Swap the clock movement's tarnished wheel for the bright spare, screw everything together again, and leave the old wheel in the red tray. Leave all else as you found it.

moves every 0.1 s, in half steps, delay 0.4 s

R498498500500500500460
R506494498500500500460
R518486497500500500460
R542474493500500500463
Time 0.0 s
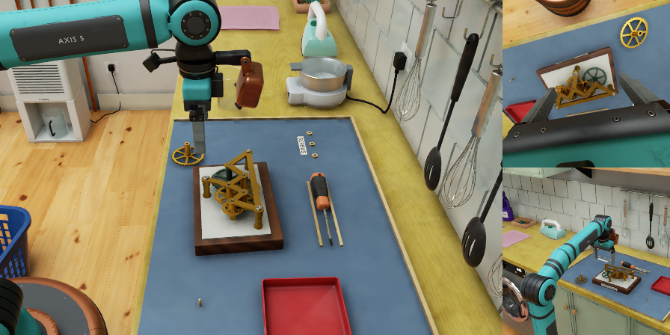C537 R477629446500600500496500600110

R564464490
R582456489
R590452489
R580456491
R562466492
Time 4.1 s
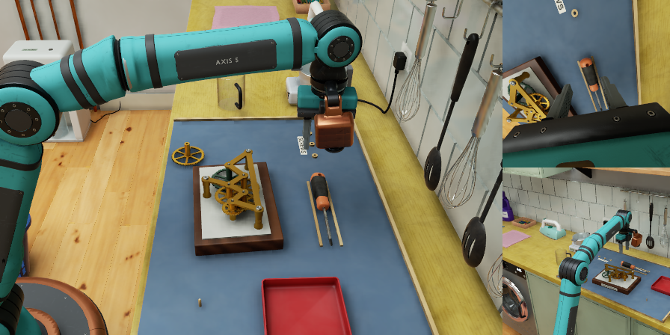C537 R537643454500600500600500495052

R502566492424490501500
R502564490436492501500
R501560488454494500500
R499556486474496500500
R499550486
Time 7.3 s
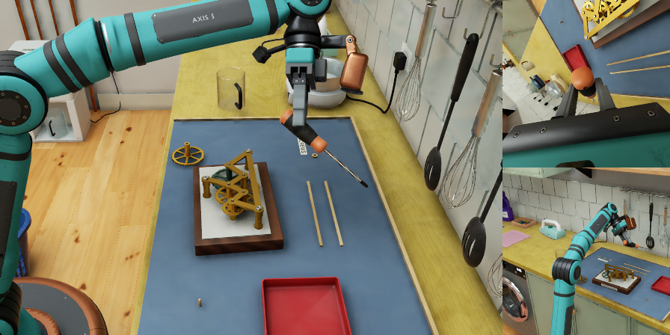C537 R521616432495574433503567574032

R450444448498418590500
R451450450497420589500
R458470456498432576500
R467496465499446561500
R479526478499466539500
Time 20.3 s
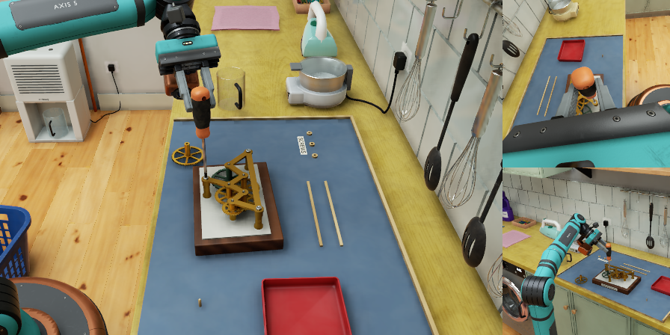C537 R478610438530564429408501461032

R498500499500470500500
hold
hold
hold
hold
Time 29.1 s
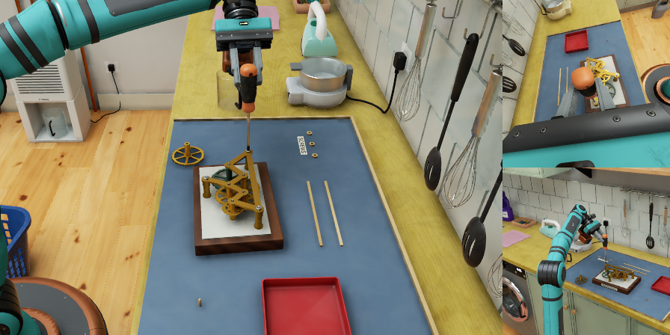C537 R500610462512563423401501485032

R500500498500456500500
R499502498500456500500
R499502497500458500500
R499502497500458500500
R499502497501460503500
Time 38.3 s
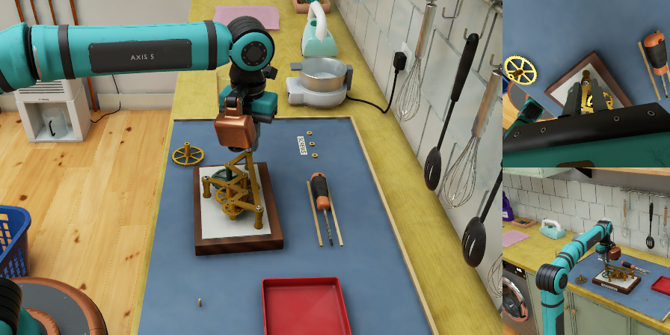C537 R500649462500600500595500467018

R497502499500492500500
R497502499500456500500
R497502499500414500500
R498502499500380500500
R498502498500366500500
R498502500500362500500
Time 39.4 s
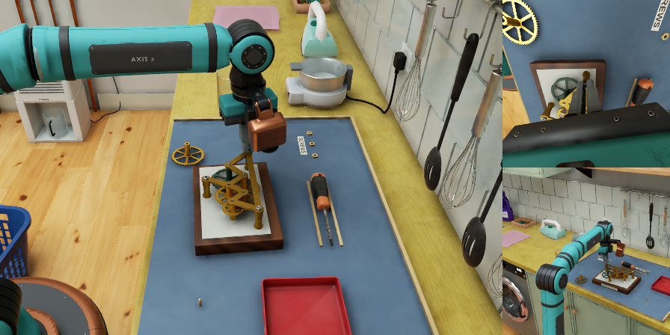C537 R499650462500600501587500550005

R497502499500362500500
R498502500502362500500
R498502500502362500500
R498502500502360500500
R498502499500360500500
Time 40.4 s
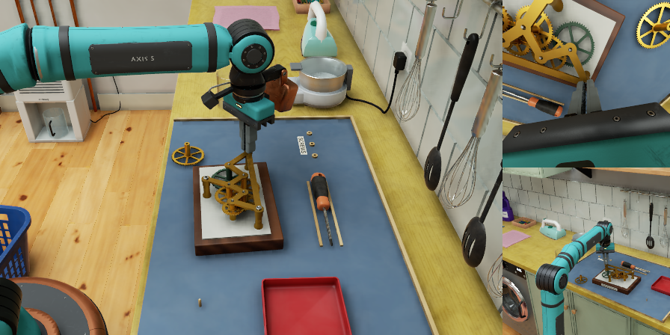C537 R499650462500600500421500562005

R498502500500362502500
R498502498500362500500
R498502499500362500500
R498502499500362500500
R499502499500362500500
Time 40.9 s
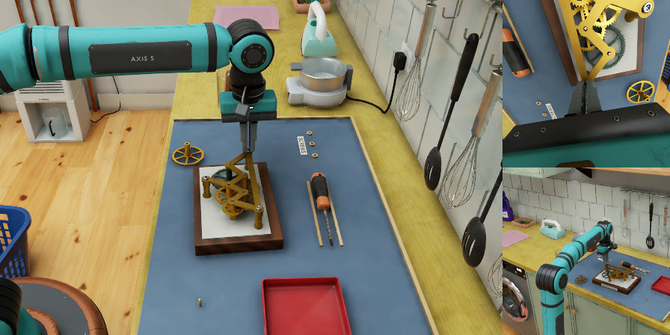C537 R499650462500600500405500470005

R499502498500368500513
R499502498500404500500
hold
hold
hold
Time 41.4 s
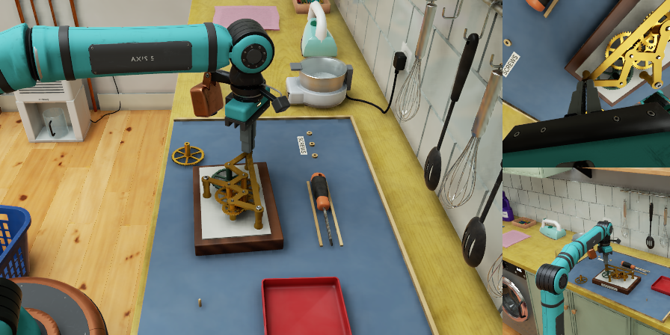C537 R499650462500600501471501404005

hold
R498498500
hold
hold
R498498500500546500500
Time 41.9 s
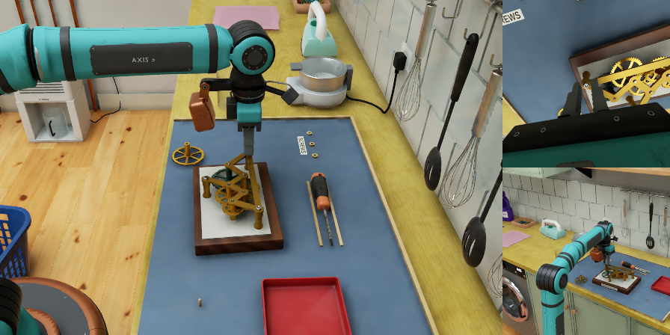C537 R500650462500600500503500400018

R498498498500592500500
R498498498500632500500
R498498498500644500500
R497498499500646500500
R497498499500646500500
R499498499500646500500
R498496499500646500500
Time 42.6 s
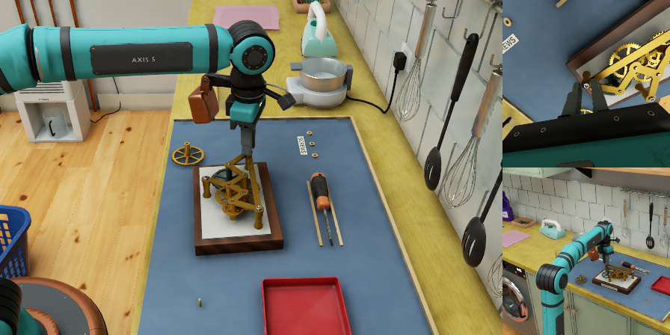C537 R500650462500600500455500411018

R498496499500646500500
R498496500500646498500
R498498500500648498500
R498498499500648498500
R497498499500646500500
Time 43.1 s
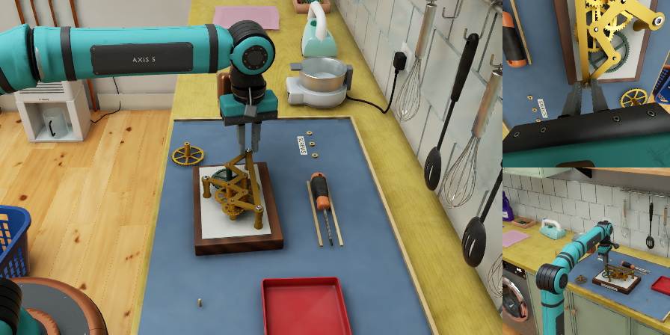C537 R500650462500600500400500493018

R497498500500646500500
R498498499500646500500
R498498499500646500500
R499498498500646500500
R498498500500646500500
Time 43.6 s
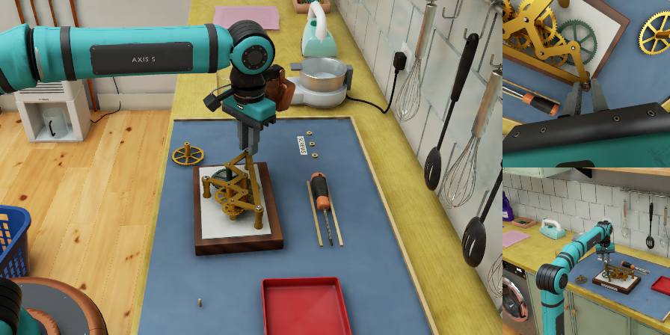C537 R500650462500600500444500583018

R498498498500648500500
R497498499499648498500
R497496499499648498500
R497496500500646500500
R498498499500646500500
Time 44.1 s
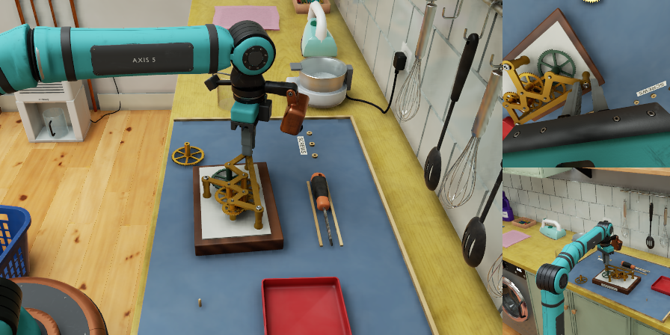C537 R500651462500600501544500590018

R498498499499646502500
R498498498500646502500
R498498500500646502500
R498498499500646500500
R497498499500640500500
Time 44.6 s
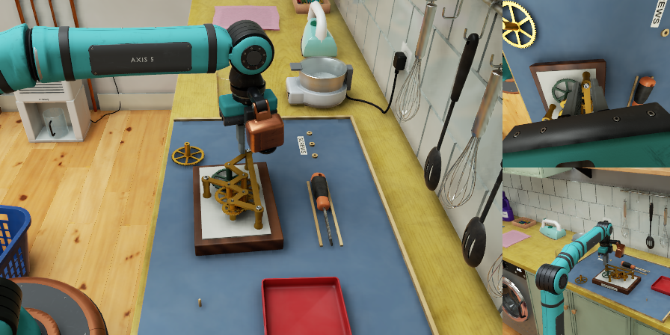C537 R500650462501600500600499507018

R497498500500600500500
R498498499500556500500
hold
hold
hold
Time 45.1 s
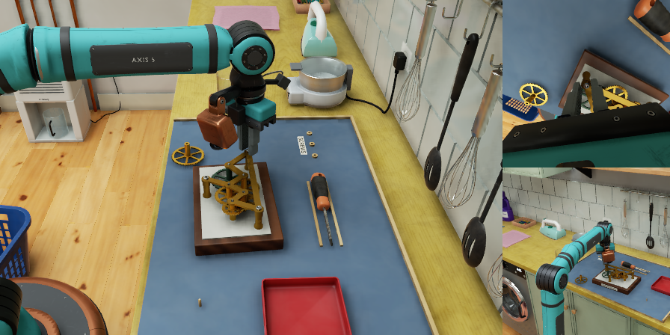C537 R499651462500600500558500418018

hold
R498496499500498500489
hold
hold
hold
R498496499500476500497
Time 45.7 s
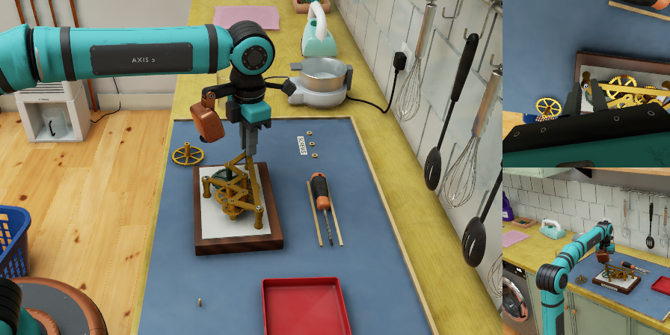C537 R500651462500600500545500411018

R498496499500432500497
R498496499500388500497
R498496499500362500497
R497496500501354499497
R497496499502354499497
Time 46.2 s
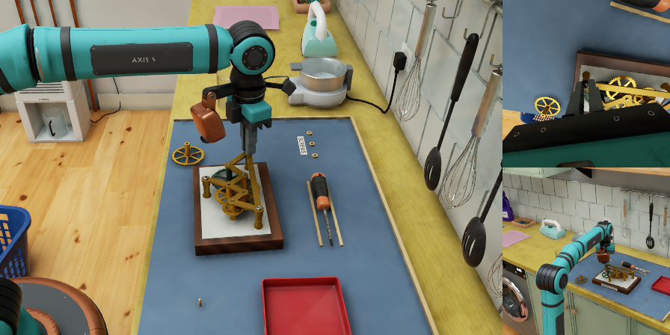C537 R500651462500600500555500417010

R497496499502354499497
R498496498500354500500
R498496500500354500497
R498496500500354500497
R498496499501354498500
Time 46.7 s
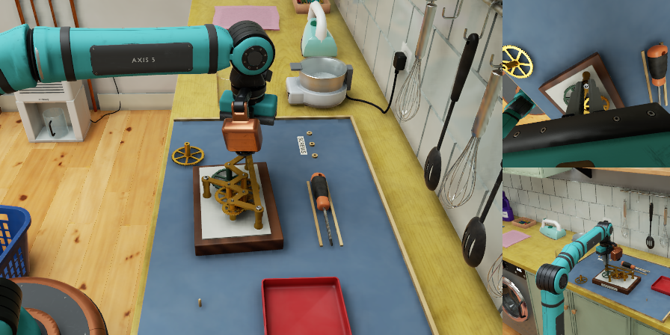C537 R500651462500600500600500502010

R498496499501352498497
R499496498502352499500
R497496499502352499500
R498496501502354499497
R498496500500354500500
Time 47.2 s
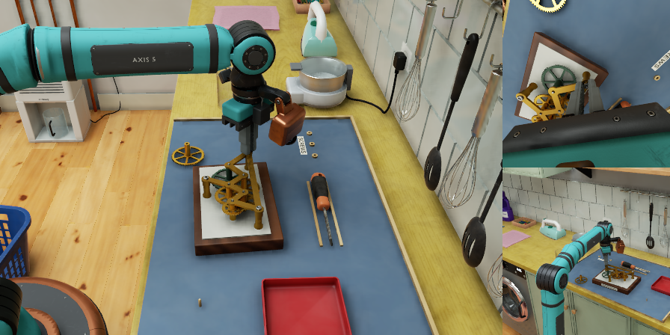C537 R499651462500600500549500587010

R498496500500354500500
R498496499500354500500
R498496499502354501500
R497496500501354501497
R497496500501352502497
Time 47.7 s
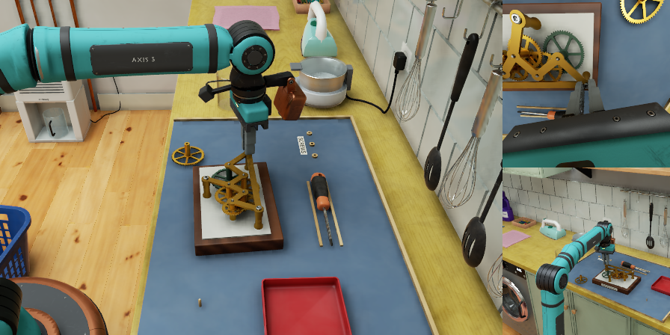C537 R499650462500600500458500591010

R498496501500352500500
R498496500500354500500
R498496500500354500497
R498496500502354500500
R498496499502352501500
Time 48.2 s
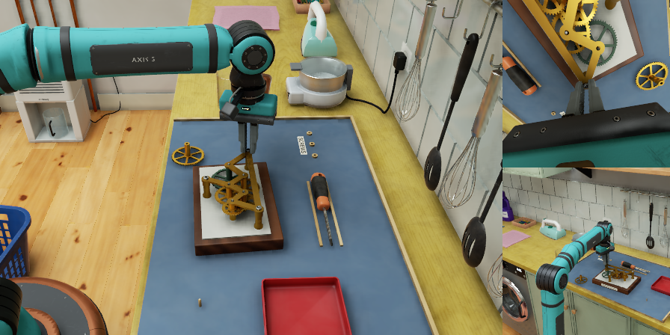C537 R500650462500600500400500499010

R497496500500354500500
R497496500500354500500
R497496499500378500510
R498496501500422500508
hold
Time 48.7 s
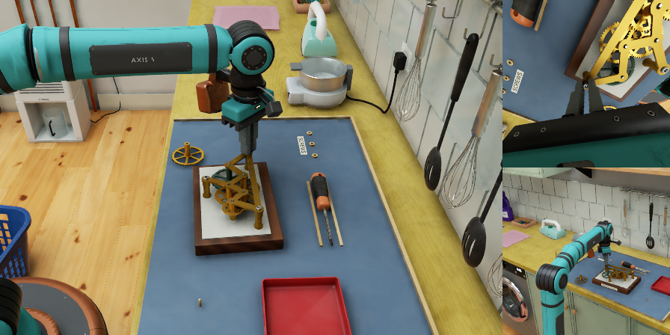C537 R500650462500600501451501413010

hold
R498498498498524500500
R498498498500570500500
R498498498500612500500
R498498498500638500500
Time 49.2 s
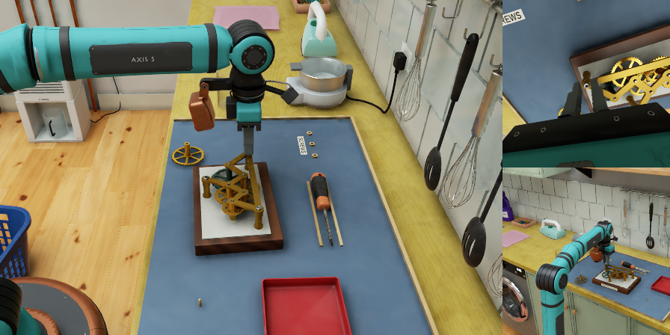C537 R500650462500600501504501400018

R498498499500646500500
R497498499500646500500
R497498500500646500500
R498498499500646500500
R498498499500648500500
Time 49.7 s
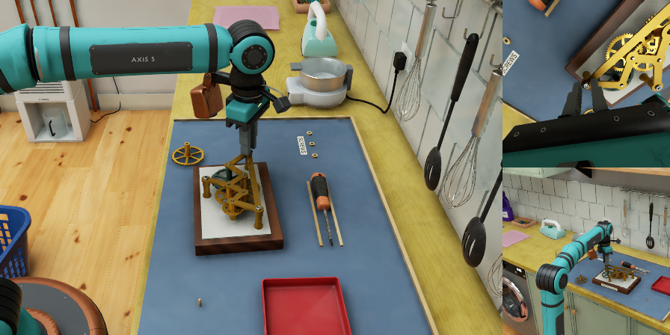C537 R500650462500600500438500422018

R498498499501648498500
R498498500500646498500
R498496498500646498500
R497498499500646500500
R497498499500646500500
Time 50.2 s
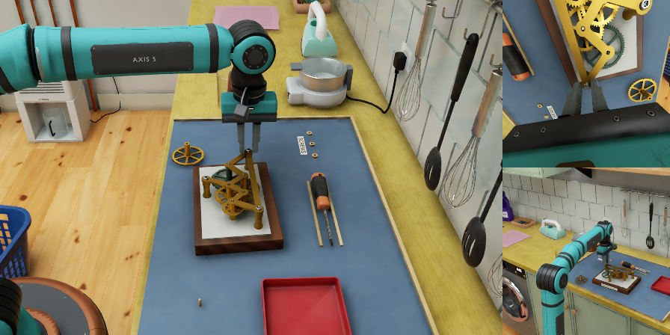C537 R500650462499600500400499504018

R497498500501646499500
R498498499501646498500
R498496499501648498500
R498498498500648500500
R498498498500648500500
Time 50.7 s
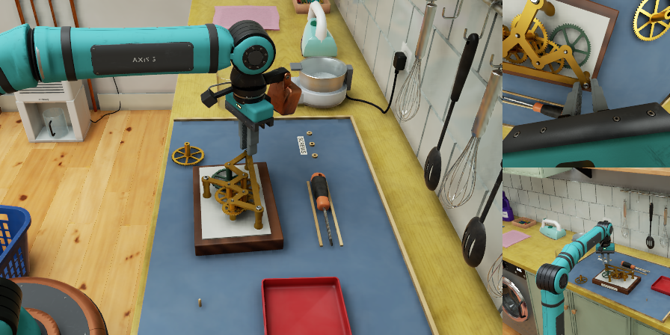C537 R500651462499600500463500593018

R498498499498646500500
R497498499498646501500
R497498500500646500500
R498498499500646500500
R498496499500646500500
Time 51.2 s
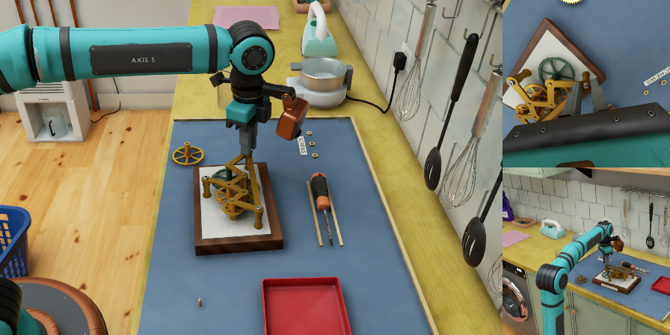C537 R500650462500600501562499579018

R498496499500646500500
R498498500500646500500
R498498498500646500500
R497498499500648500500
R499498498501622502500
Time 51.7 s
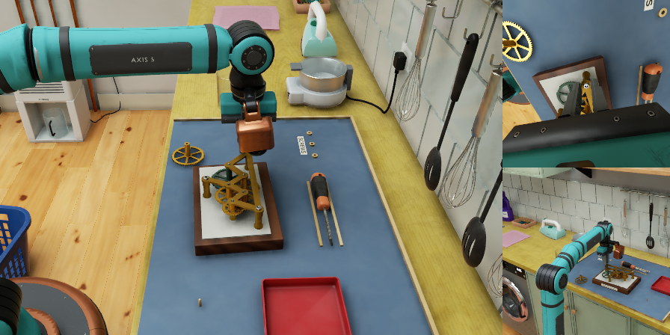C537 R500650462500600500599500487018

R499498499501578501500
R498498499
hold
hold
hold
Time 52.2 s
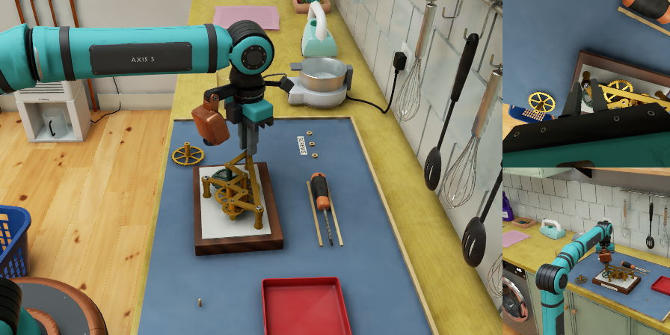C537 R499650462500600500552500415018

R498496499500500500490
hold
hold
hold
R498498499500492500500
R498498499500454500497
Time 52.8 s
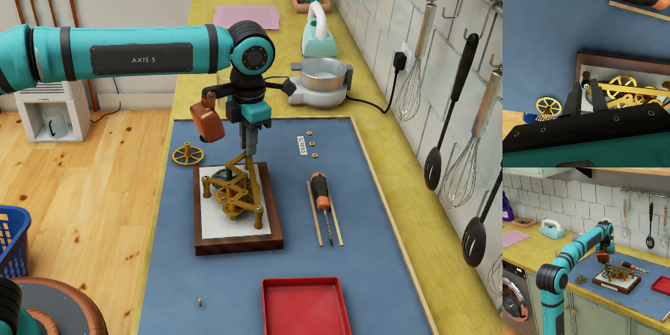C537 R499651462500600500545500411010

R498498499500408500497
R498498499501372498497
R498498499501358498497
R497498500502354499497
R497496499499352498497
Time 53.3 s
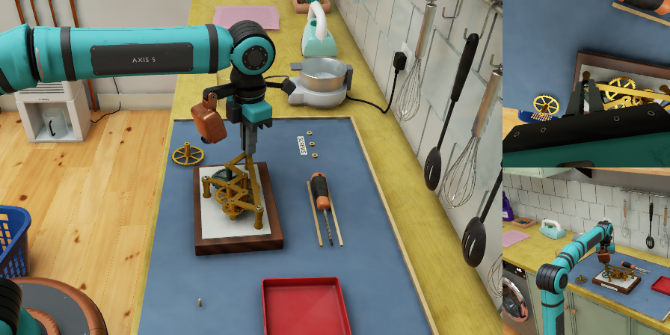C537 R499651462500600500562500421010

R497496499499352498497
R498496500500354498497
R498496500500354500500
R498498499500354500497
R498498499500352500500
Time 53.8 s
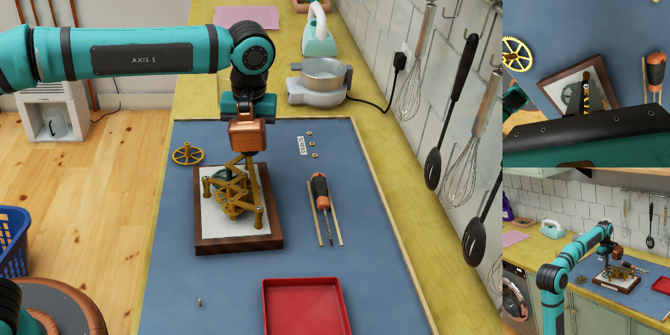C537 R499650462500600500599500512010

R499496499501354499497
R497496500502354499497
R497496499502354499500
R498496500502352500500
R498498500500352500500
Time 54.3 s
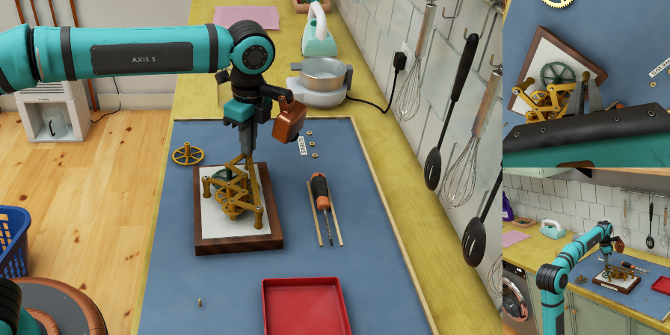C537 R499650462500600500539500592010

R498498500500354500497
R498496499500354500497
R498496499502354501500
R497496500501354502500
R497496499500354500497
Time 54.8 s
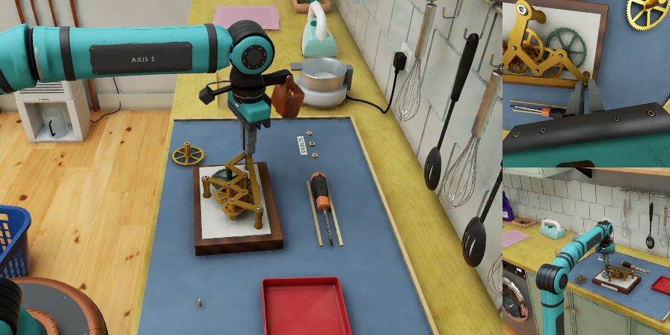C537 R499650462500600500440501580010

R497498499500354500500
R498498500500352500500
R498496500500352500500
R498496499500352500500
R498496499500354500497
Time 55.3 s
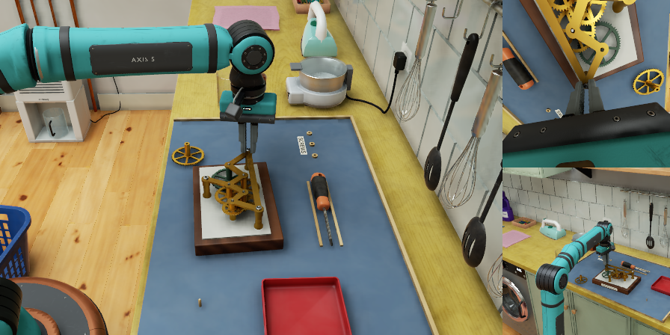C537 R499650462501600500401501489010

R499496499500354500500
R497498500500362500510
R497498499500400500508
R498498498498444500500
hold
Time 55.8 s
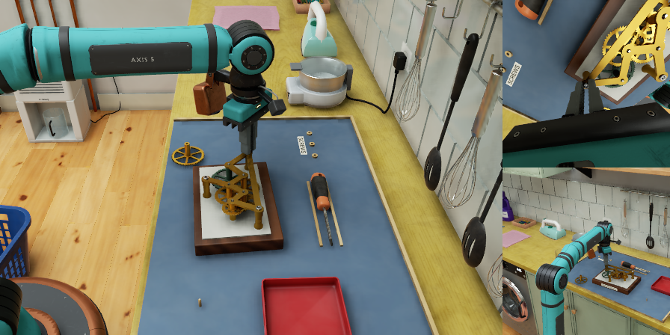C537 R499650462500600501460501408010

R498498500498504500500
R498496500500548500500
R498496500500592500500
R498496498500628500500
R498498498500642500500
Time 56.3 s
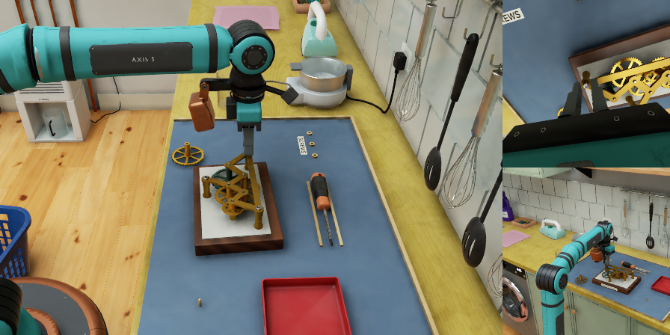C537 R499650462500600500503500400018

R497498499500646500500
R499498498502648499500
R499498499501648499500
R498498499501648498500
R498498499500646500500
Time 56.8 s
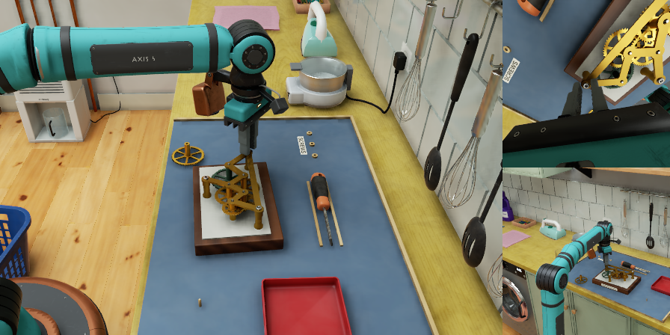C537 R499650462500600500430499428018

R498498500500646500500
R498498498500646500500
R498496499500646500500
R497496499500646500500
R497496500500646500500
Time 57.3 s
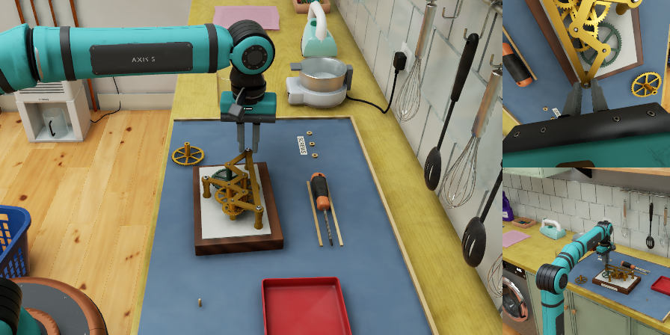C537 R500650462500600500403500525018

R498498499498646499500
R498498499498648499500
R498498499498648499500
R498498500500648500500
R498498498500646500500
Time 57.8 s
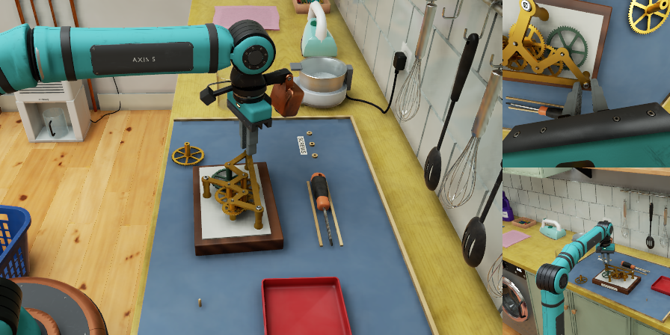C537 R499650462500600500472499596018

R497498499500646500500
R497498499500646500500
R497496500500646500500
R498496499500646500500
R498496499500646500500
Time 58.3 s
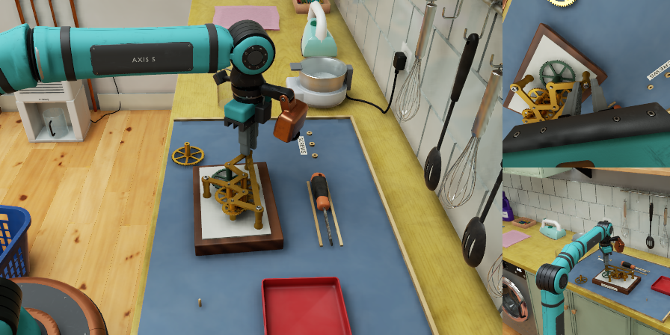C537 R499650462500600500569500572018

R498498498500646500500
R498498498500646500500
R498498499500646500500
R497498499501640502500
R497498500500602503500
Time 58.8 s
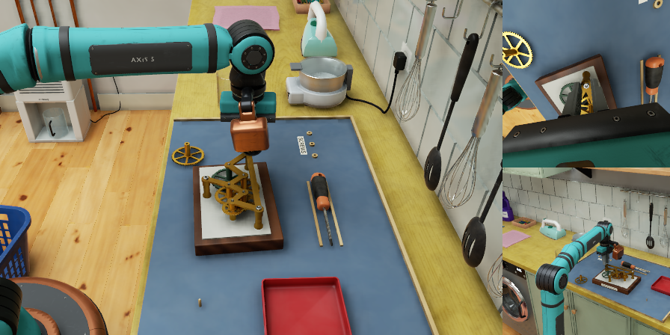C537 R499650462500600501597500476018

R498498499
R498498499500518500500
hold
hold
hold
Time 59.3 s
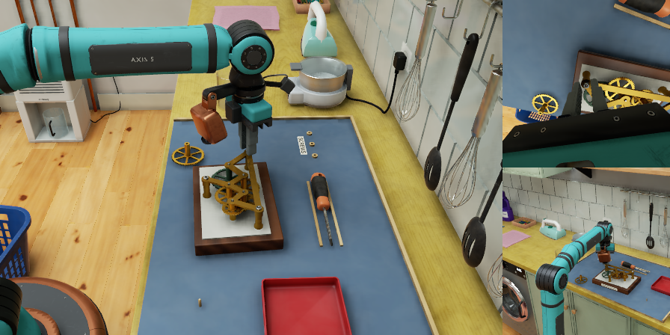C537 R499650462500600500546500411018

R498498499500500500490
hold
hold
hold
hold
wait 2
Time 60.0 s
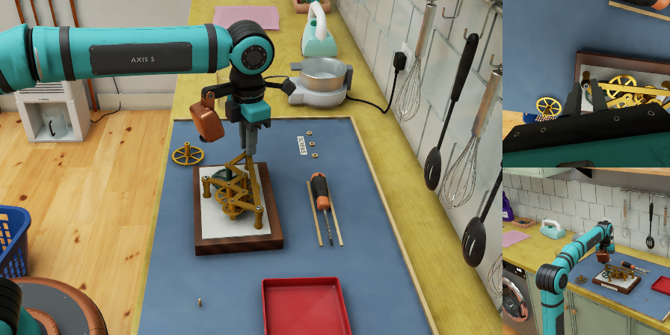C537 R499650462500600500545500411018

R498496499500500500497
R498496499500474500497
R498496499500430500497
R498496499500388500497
R498496499500364500497
R499496499500356500500
R497496500500354500500
